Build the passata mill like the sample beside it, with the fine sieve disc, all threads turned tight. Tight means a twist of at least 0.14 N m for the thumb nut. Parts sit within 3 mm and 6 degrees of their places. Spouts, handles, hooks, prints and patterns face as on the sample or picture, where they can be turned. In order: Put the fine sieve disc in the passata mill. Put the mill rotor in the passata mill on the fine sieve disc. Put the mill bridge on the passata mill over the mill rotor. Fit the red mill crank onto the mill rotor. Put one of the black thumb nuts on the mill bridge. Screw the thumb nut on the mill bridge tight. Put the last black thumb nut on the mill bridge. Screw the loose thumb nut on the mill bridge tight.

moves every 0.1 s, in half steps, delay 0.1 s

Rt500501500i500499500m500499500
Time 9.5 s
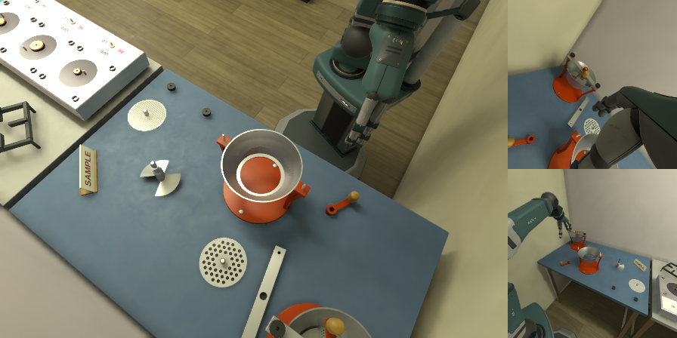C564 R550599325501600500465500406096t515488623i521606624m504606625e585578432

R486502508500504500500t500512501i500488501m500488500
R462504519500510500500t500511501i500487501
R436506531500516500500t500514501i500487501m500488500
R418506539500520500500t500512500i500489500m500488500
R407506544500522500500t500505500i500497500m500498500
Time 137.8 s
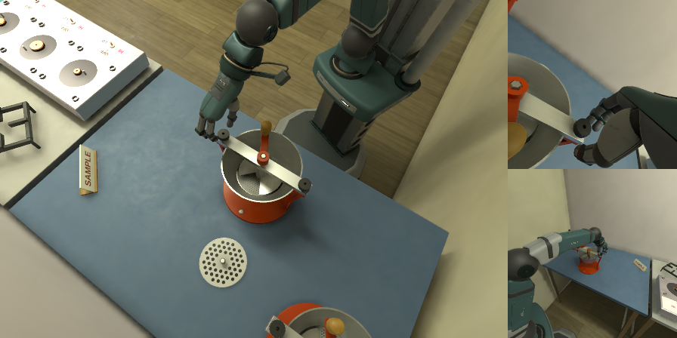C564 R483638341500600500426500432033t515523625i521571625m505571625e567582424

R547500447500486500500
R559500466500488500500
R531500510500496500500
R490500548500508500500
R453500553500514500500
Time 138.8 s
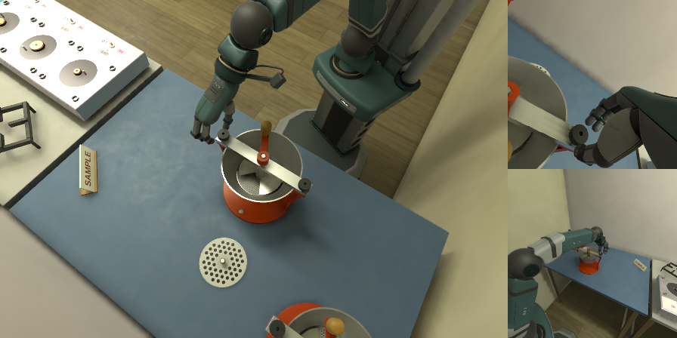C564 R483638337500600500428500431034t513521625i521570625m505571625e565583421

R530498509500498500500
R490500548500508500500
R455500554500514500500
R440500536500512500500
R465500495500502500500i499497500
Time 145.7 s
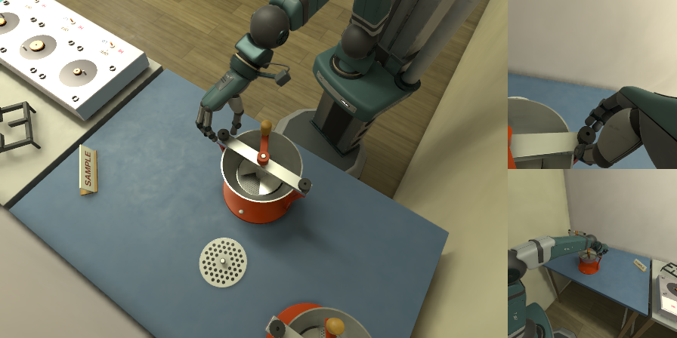C564 R486638338503594466408489463032t515524624i521570625m505570625e573579430

R500500493532470505500
R501500494534464506500
R504500490543444517500
R506502490553420528500
R510504492554406538500
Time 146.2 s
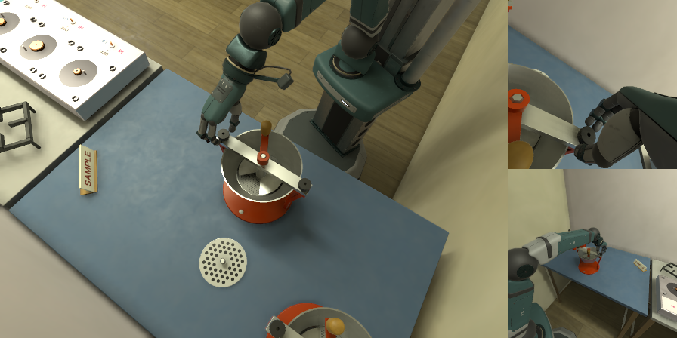C564 R486638337498600500430499429032t515523624i521570625m505570625e568582424

R512502496547408543500
R510500499527440528500
hold
hold
R501500498
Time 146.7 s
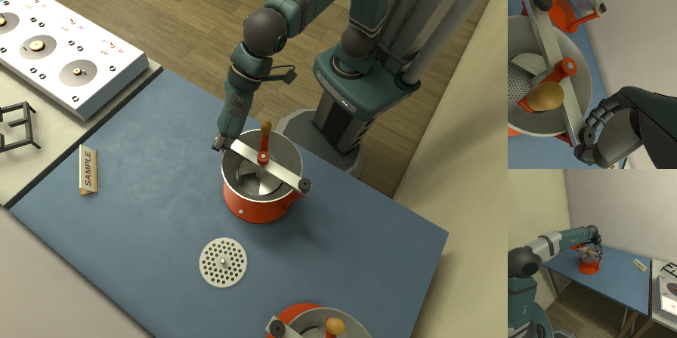C564 R486638337470593519474511404032t515523624i521570625m505570625e567583421

hold
hold
Rt500505500i500495500m499495500
hold
Ri500495500m500495500
Rt500504500i500495500m500495500
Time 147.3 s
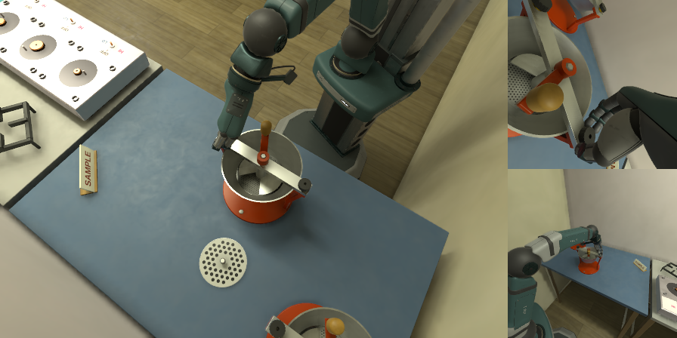C564 R487638337470593519474511404025t515527624i521567625m504567625e567583421

Rt500499500i500499500m500495500
Rt500501500i500498500m500499500
Rt501515496i499489497m500496498
Rt503531489i499480493m501491496
Rt505540481i499472488m501487494
hold
Ri500471487m500486494
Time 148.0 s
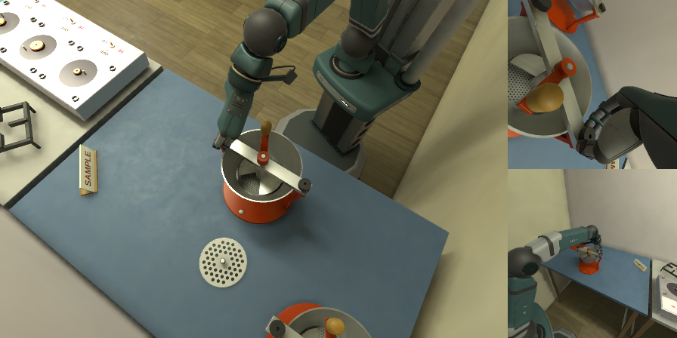C564 R487638337470594519474511404018t515530624i518564626m504563625e567583421

Rt504535484i503474490m501487495
Rt505539481i502472488m501486494
Rt503539481m501488494
hold
Rt502538481
R500502500496514491500
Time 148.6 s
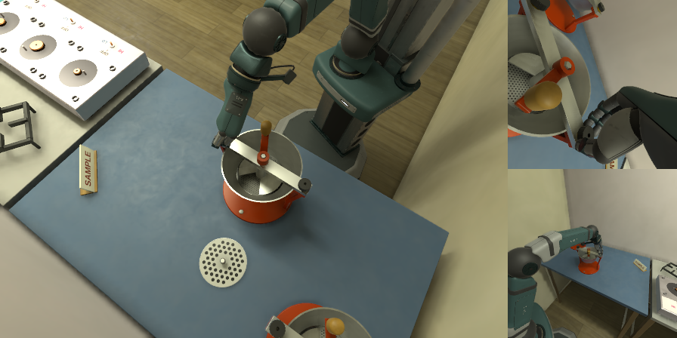C564 R486638337470594518473510404018t517530624i521565626m504561625e567583421

R497500501482544475500
R494498501471566466500
R493498503464574466500
R491498506458572472500i497476489m501486494
R492498509455566477500t512539481i496479490
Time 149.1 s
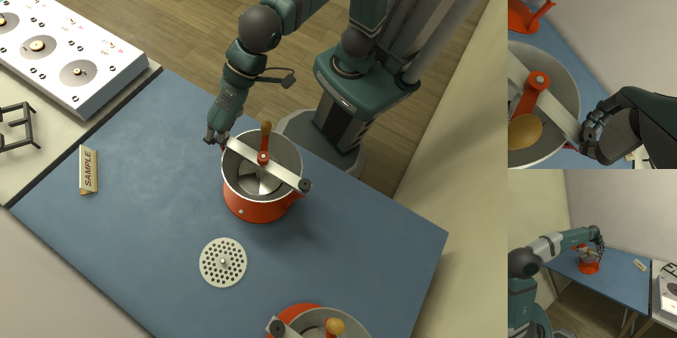C564 R486638337494600507439502421016t509530624i523560625m504563625e566583421

R493500512454560483500
R495502516452552487500t519539482i503475489m500485494
R496502518460538492500
R494502513479520496500t520539482
R497500505
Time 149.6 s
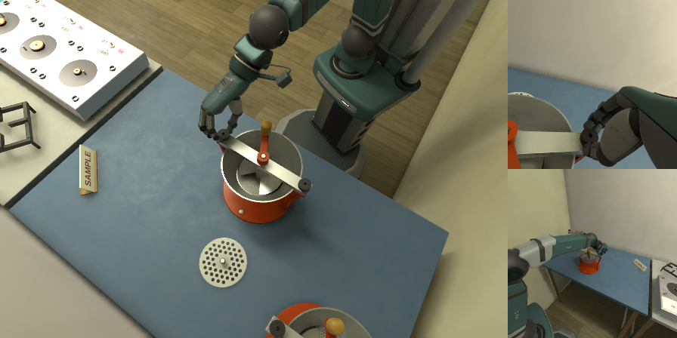C564 R486638337504594467408490461016t506532623i522562625m504564625e573580429

Rt518537482m501483493
hold
Rt510520494i497487495m500491497
Rt499500500i500499500m499500500
Rt499498500i500502500m500502500
Rt500496500i501504500m500504500
R496500502t503492500i499508499m500508499
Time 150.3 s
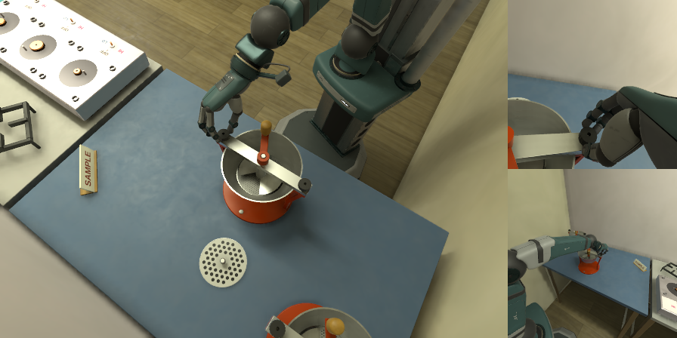C564 R486637338503593464407490464020t506530623i524564626m504566626e573579430

Rt507492501i498508500m500505500
Rt507495501i497505500m500502500
Rt505499501i498501500
Rt503501501i499499500
hold
hold
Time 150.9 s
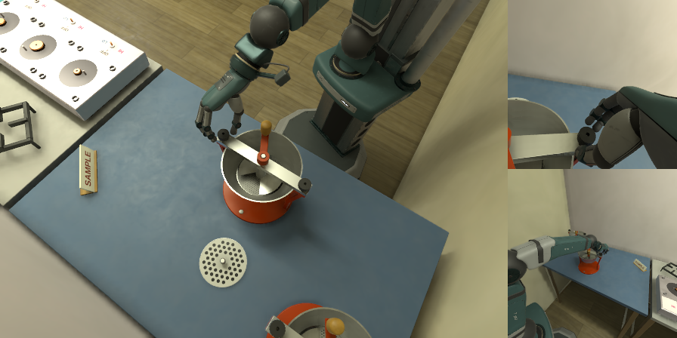C564 R486638338503593464407489464033t514523624i521571626m504571626e573579430

hold
R499500497514488504500
R500498496527476505500
R500500493532470505500
R502500492534464506500
R505500491545442518500
